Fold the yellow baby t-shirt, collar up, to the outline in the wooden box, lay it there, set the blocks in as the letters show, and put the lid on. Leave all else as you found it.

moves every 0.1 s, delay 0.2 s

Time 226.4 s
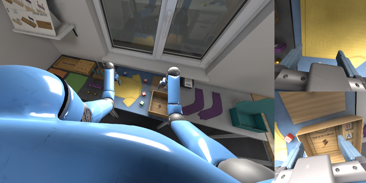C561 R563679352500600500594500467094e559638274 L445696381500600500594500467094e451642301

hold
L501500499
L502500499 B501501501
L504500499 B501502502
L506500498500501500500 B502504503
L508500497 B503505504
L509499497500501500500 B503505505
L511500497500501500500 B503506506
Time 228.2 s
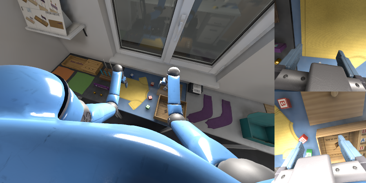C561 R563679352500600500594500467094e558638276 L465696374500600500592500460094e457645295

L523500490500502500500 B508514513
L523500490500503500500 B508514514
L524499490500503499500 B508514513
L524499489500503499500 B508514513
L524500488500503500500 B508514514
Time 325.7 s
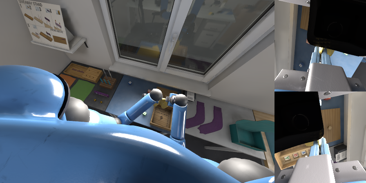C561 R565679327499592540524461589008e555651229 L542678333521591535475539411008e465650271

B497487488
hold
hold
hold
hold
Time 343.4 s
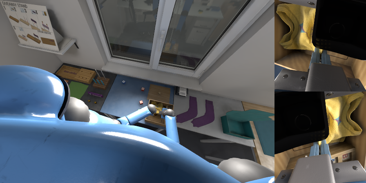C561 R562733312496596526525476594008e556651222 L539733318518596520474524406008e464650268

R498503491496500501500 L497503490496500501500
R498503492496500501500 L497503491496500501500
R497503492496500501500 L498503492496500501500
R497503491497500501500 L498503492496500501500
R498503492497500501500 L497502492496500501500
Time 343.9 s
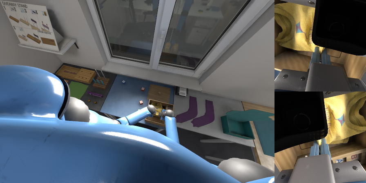C561 R561735307494598519526483595008e555651221 L538735313516598513474517405008e463650268

R498502493497500501500 L497502492497500501500
R498501493497500501500 L498502493497500501500
R498502493497500500500 L498502493497500501500
R498502495498500500500 L498502495
R499501497 L499501497
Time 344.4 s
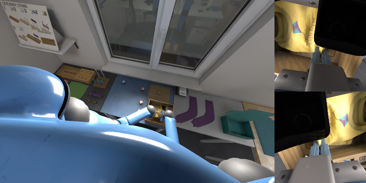C561 R559737303492599513526489596008e555651221 L537736309514599507474511404008e463650268

L499500499499500500500
hold
hold
hold
hold
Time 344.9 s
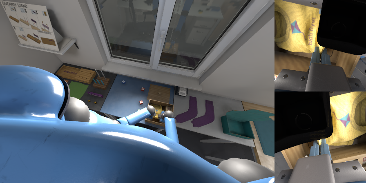C561 R559737301492599512526491596008e555651220 L536737308514599505474509404008e463650267

L500500499
hold
hold
L500500500
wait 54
R499501498498500501500 L499501497499500501500
R499502496497500501500 L499502495498500501500
R499502495497500501500 L499503494497500501500
R499502495 L499503494497500501500
R499503495498500500500 L499503495
R499503495497500500500 L499503496498500500500
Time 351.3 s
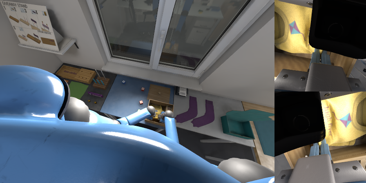C561 R558738300491599508526494596008e555651221 L536738306513599502474506404008e464650268

R499503497497500501500 L499503497497500501500
R499503498498500501500 L499502498497500501500
hold
hold
hold
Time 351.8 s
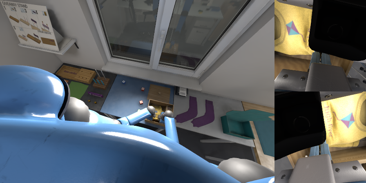C561 R558740298490599504526498597008e556651222 L535739304512599499474502403008e464650268

hold
L500501500
R500500500499500500514 L500501500499501500515
R500500499 L500501499
R500500498499500500500 L499501498499500500500
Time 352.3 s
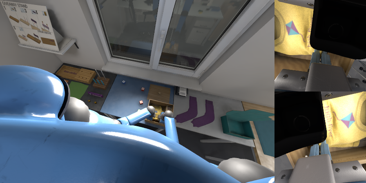C561 R558740298490599504526499597008e556651222 L535739304512599498474501404008e464650268

R500500497498500500500 L498501497498500500500
R500500497 L498501497
R499500498 L500500498
R499499498 L500499498
R500497499 L500497499
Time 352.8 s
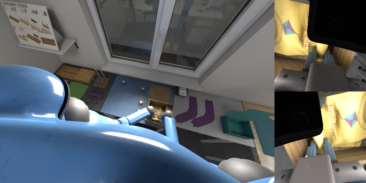C561 R558740297490599502526501597022e556651222 L535740303512599496473500404023e464650268

R500494499 L500494499
R499492498 L499491498
R499490497 L498490497
R499488497 L499489497
R499487498 L499487497
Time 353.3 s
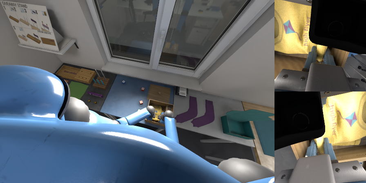C561 R557737296490599502526501597022e555651220 L535737302512599496473500404023e463650267

R499484498 L500483499
R500478500 L500478500
R501473503 L501473502
R501469504 L501469504
R502470505 L502470506
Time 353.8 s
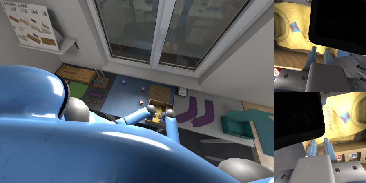C561 R557726296490599502526500597022e555650217 L534726302512599496473500404023e459651265

R502474505 L502474506
R501483504 L502483504
R500493502
R500499501 L500499500
hold
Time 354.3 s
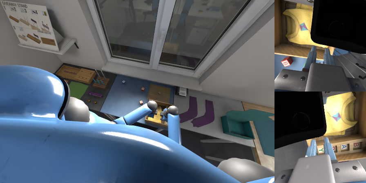C561 R558714298490599502526501597022e555650217 L535714304512599496473500404023e459651265

hold
R500506503 L500506503
R500515509501500500500 L500515508501500501500
R500525511 L500525511
R501534510 L501533511500499500500
R502536508 L502535508
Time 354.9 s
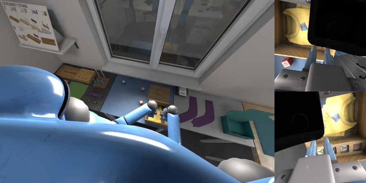C561 R558719300490599503526500597022e556651221 L535719306511599497473500404023e462651267

R501533504 L501533504
R500526501 L500526502
R500519500 L499519500
R500512500 L500512499
R500508500 L500508500
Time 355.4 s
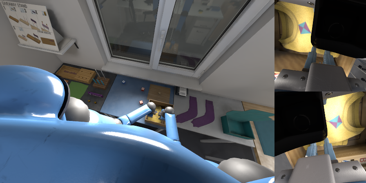C561 R558736303490599503526500597022e556651227 L535736309511599497474500403023e466650270

R500505500 L500505500
hold
hold
hold
hold
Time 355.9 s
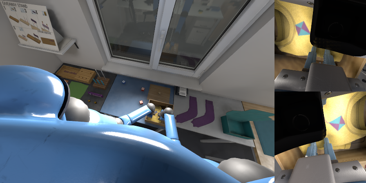C561 R558740303490599503526500597022e556651228 L536739309511599497474500403023e467650271

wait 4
R499501500 L500501500
hold
R500501500500500501500 L500501500
R500502500 L500501500
L500502500
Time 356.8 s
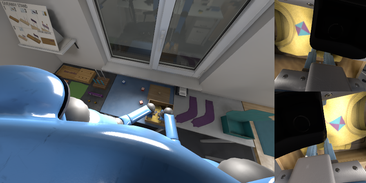C561 R558740303490599503526500597022e556651228 L536740309511599497474500403023e467650271

R500501500
R500501500 L501501500
R500501500 L501502500
R500501500
R500501500 L500501500
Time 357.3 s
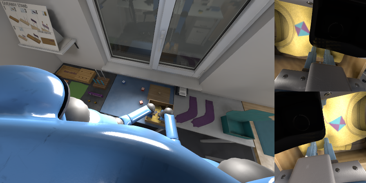C561 R558741303489599503526500597022e556651228 L536740309511599497474500403023e468650271

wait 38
R500500501 L500500501
R500500502 L500500502
R501500502 L501500502
R501500503 L501500503
R501500503 L501500503
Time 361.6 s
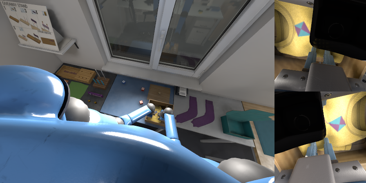C561 R558741304489599503526500597022e556651229 L536741310511599497474500403023e468649272

R501500503 L501500503
R501501503 L501500503
R500501503
R500500502 L500501502
hold
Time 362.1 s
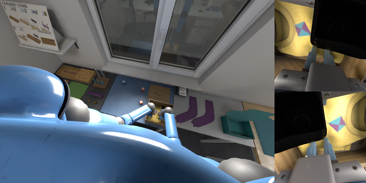C561 R559741305489599503526500597022e557651231 L536741311512599497474500403023e469649272

R501500501 L500500501
hold
hold
hold
hold
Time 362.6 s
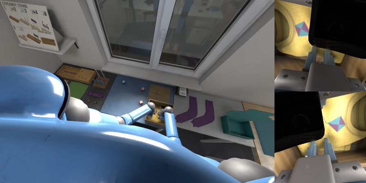C561 R559741306489599503526500597022e557651231 L536741312511599497474500403023e469649273

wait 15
R500494500500500499500 L500494500
R500486499 L500486500500501500500
R500478499 L500477501
R500470500 L501470501
R500463502 L501463502
R501458504 L501458504
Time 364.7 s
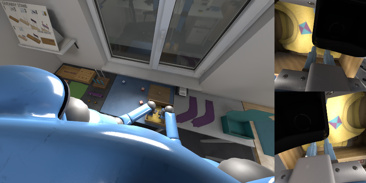C561 R559732306490599503526500597022e556651227 L537731312512599497473500404023e466650270

R505458507 L500457508
R507462508 L499462510
R505477506 L499478507
hold
hold
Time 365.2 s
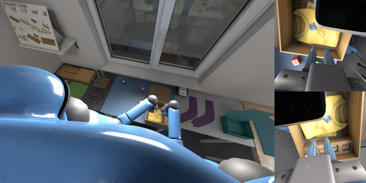C561 R561712308490599503526499597022e556651227 L536712315512599497473500404023e465650270

hold
R509497495500503499500 L497498504500498500500
R519494491499505499500 L494498509500495500504
R525492488499506499500 L491498512500494501500
R529490487499507499500 L490497513500494502507
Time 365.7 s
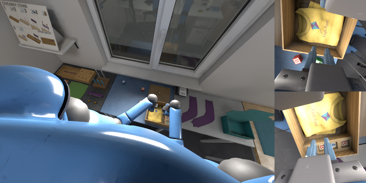C561 R564711307491600503529500596022e556651227 L535711317512599497476500403023e465650270

R533489485499508499500 L488496515500493502500
R536489482499509498500 L487496516500492502504
R538488481499510498500 L486496518501491502500
R540486481499511498500 L486496519501490502503
R543486480499511498500 L485496519500490502500
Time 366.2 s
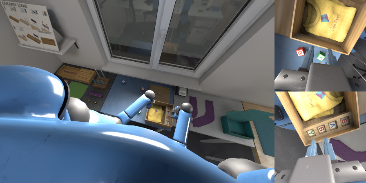C561 R582705299493600503543501590022e555651224 L529710325509600498489499401034e465650271

R544486480498511498500 L484496519500491503504
R543486480498510498500 L485496519500491503500
R542486480498510498500 L485496519500490502503
R540487481499510497500 L486496518500491502500
R538487483499510497500 L487497517500492502503
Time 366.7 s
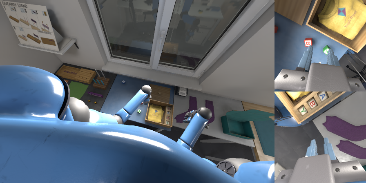C561 R605698288496600502560501580022e555651226 L521708335505600500508499400044e465649275

R534489484499509498500 L488497515500492502500
R531490485499508499500 L489497513500493502500
R527491487499506499500 L490497512500494502500
R521493490499505499500 L492498510500495502500
R512496495499503499500 L495499505
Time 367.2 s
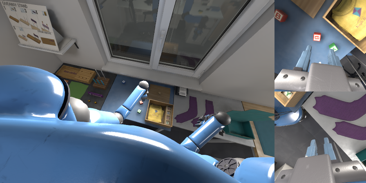C561 R625691278499600501573500568022e563651232 L513706344501600500524499403047e466648279

R504498498
hold
hold
hold
R500504500e500504500 L501503500e500504499
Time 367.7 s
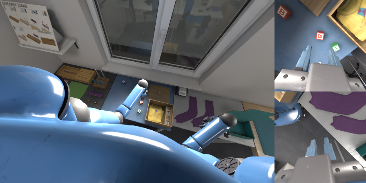C561 R628690277500600500575500566022e564650233 L512705346500600500526500403047e467648280

R500511500e500511500 L501510500e500511499
R500518500e500518500 L500518500e499518499
R500523500e499521500 L500524500e499521499
R500526500e499521499 L500526500e499521499
R500523500e499520500 L500523500e500520499
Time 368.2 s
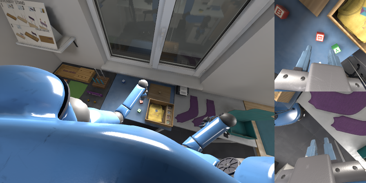C561 R628691277500600500575500566022e564649233 L512706346500600500526500403047e467647280

R499520500e500520500 L500519500e500520499
R499519500e500520500 L500519500e499520499
R500519500e500520500 L500519500e499520499
R500518500e500520500 L500518500e499520499
R500519500e500520500 L500519500e500520499
